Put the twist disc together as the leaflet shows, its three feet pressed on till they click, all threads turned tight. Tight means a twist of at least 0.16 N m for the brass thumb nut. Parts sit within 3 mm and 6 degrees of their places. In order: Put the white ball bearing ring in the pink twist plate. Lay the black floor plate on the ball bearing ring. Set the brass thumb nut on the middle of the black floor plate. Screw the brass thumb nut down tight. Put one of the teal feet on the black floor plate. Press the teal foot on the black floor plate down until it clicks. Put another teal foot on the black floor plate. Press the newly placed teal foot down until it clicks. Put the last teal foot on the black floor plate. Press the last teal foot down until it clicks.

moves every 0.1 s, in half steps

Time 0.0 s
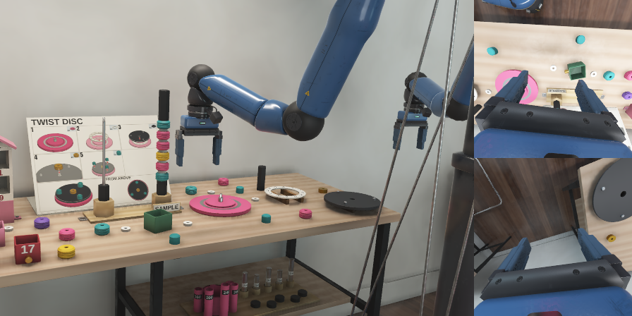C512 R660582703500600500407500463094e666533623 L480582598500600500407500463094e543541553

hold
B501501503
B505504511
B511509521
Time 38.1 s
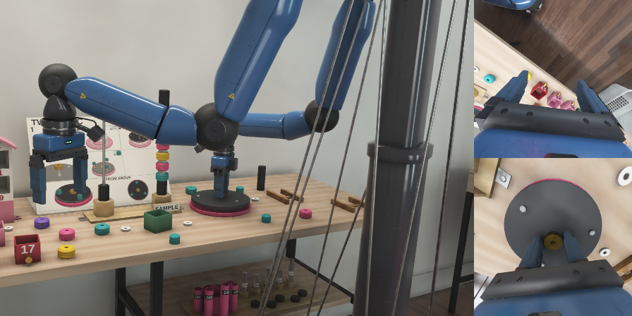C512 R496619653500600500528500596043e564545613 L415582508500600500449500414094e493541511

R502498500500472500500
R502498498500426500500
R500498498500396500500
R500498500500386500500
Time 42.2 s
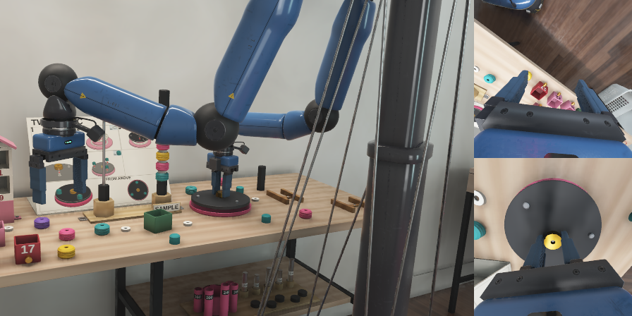C512 R496619652500600500568500427033e564545613 L415582508500600500449500414094e493541511

R500500500500616500500
R500500500500616500500
R500500500500614500500
R500500500500616500500
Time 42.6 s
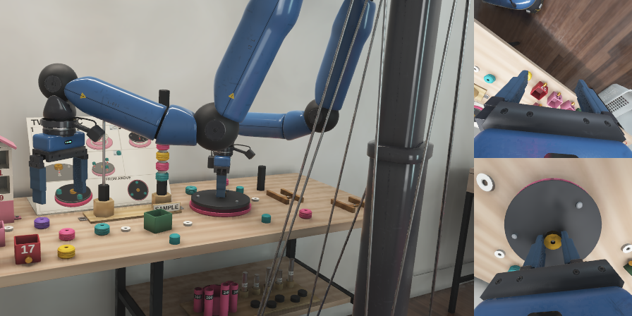C512 R496619653500600500487500401033e564545613 L415582508500600500449500414094e493541511

R500500500500616500500
R500500500500616500500
R500500500500614500500
R500500498500614500500
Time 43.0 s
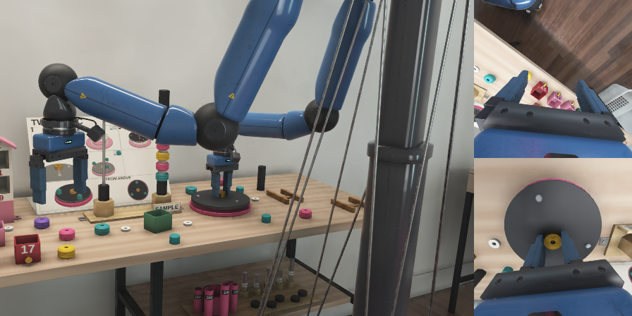C512 R496619653500600500414500448033e564545614 L415582508500600500449500414094e493541511

R500500498500614500500
R500500498500614500500
R500500498500616500500
R500500498500616500500
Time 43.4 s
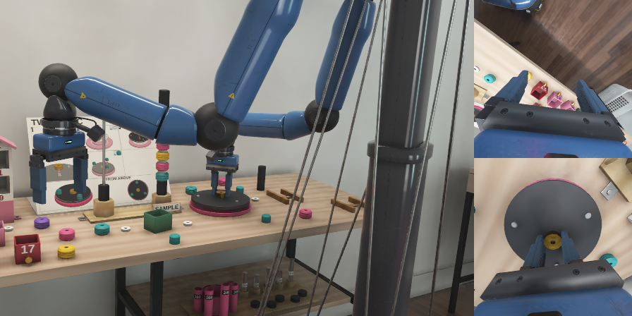C512 R496619653500600500406500533033e564545613 L415582508500600500449500414094e493541511

R500500498500616500500
R500500498500614500500
R500500498500614500500
R500500500500616500500
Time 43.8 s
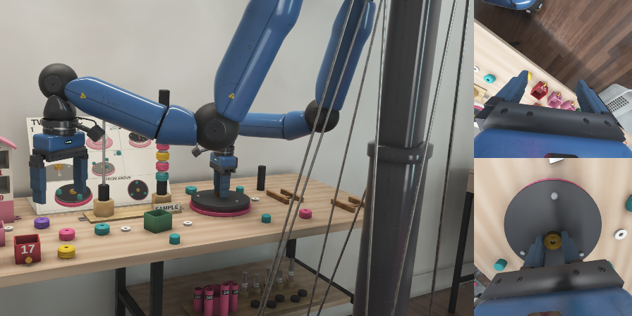C512 R496619653500600500466500594033e564545613 L415582508500600500449500414094e493541511

R500500500500616500500
R500500500500588500510
R500500500500540500500
R498500500500510500500
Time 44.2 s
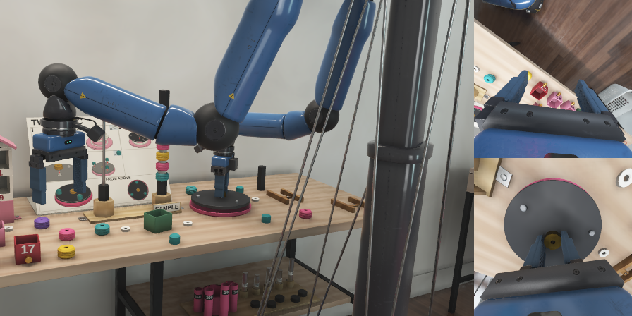C512 R496619653500600500527500596033e564545613 L415582508500600500449500414094e493541511

hold
R500500500
hold
hold
hold
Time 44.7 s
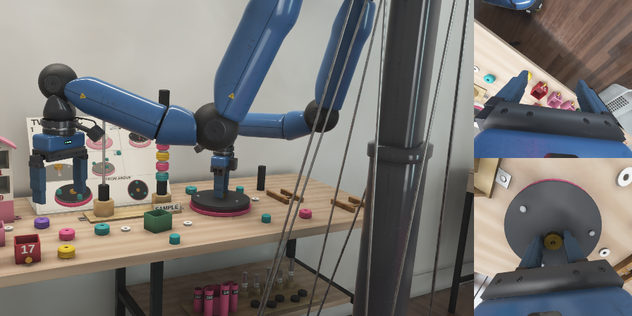C512 R496619653500600500528500596043e564545613 L415582508500600500449500414094e493541511

R500498500500452500500
R500498500500402500500
R500500500500386500500
R500500498500386500500
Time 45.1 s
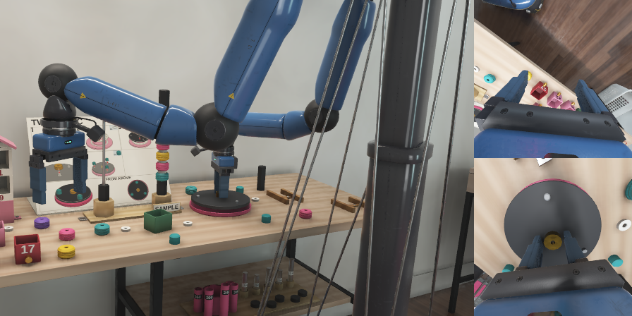C512 R496619653500600500459500591043e564545613 L415582508500600500449500414094e493541511

R500500498500386500500
R502500500500384500500
R502500500500384500500
R500498500500386500500
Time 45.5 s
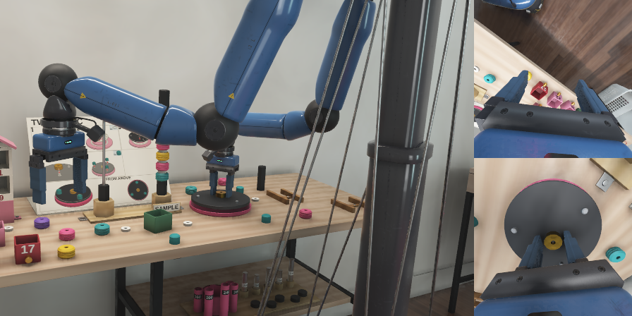C512 R496619652500600500403500526043e565545613 L415582508500600500449500414094e493541511

R500500500500386498500
R500500500500384498500
R500500500500384500500
R500498500500386500500
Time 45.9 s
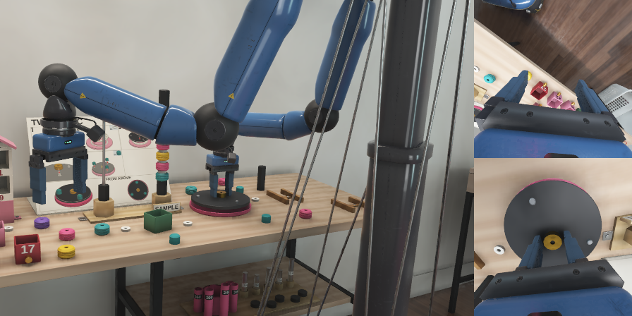C512 R496619652500600500419500442043e564545613 L415582508500600500449500414094e493541511

R500498500500386500500
R500500500500384500500
R500500500500386500500
R500500500500386500500
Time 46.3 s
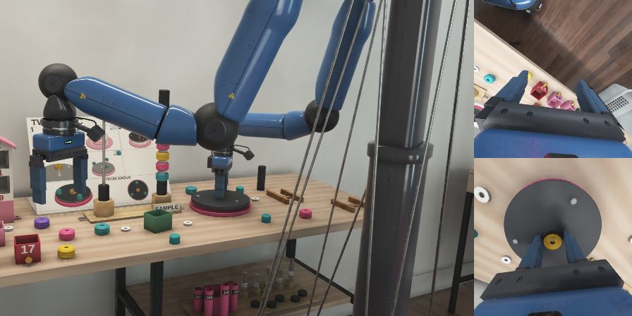C512 R496619652500600500494500400043e564545613 L415582508500600500449500414094e493541511

R500500500500384500500
R502500500500386500500
R502498500500386500500
R500498500500386500500
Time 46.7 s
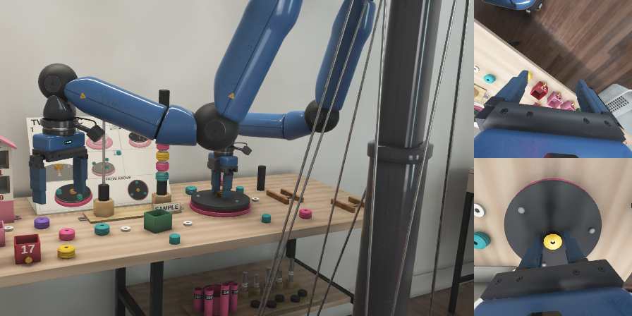C512 R496619652500600500573500432043e565545613 L415582508500600500449500414094e493541511

R500500500500386500500
R500500500500384500500
R500500500500384500500
R500500500500386500500
